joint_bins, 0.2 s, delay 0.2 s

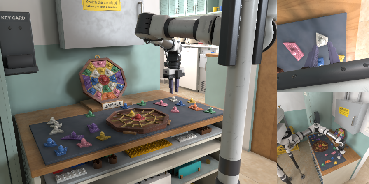R joints -40 97 107 90 83 73 -64, 795 -24 63, 0 0 -100, 30 -95 0, 25. Torso joints 653. Base. Camera -309 513 365, 93 -29 -24, -30 -95 -3

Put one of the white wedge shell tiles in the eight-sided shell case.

129 125 130 126 130 126 127 59 128 128 128 128
